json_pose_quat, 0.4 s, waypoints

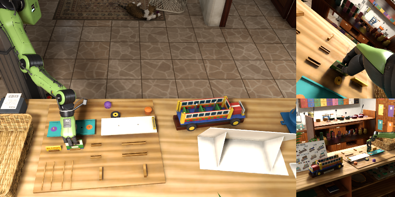R 552 -654 75, 0 0 -100, 27 -96 0, 1, tips 15 39 124, 24 54 126, 6 54 125, -10 40 62. Base. Camera 974 -1368 1172, -8 69 -72, 99 16 4
{"arm": {"position": [0.552, -0.654, 0.075], "rotation": [0.002, 0.991, 0.135, 0.000], "gripper": 0.001, "thumb": [0.015, 0.039, 0.124], "index": [0.024, 0.054, 0.126], "middle": [0.006, 0.054, 0.125], "ring": [-0.010, 0.040, 0.062]}, "base": [0.000, 0.000, 0.000]}

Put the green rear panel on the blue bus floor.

{"arm": {"position": [0.552, -0.654, 0.078], "rotation": [0.002, 0.991, 0.135, -0.001], "gripper": 0.000, "thumb": [0.016, 0.049, 0.120], "index": [0.023, 0.049, 0.124], "middle": [0.006, 0.051, 0.123], "ring": [-0.010, 0.041, 0.057]}}
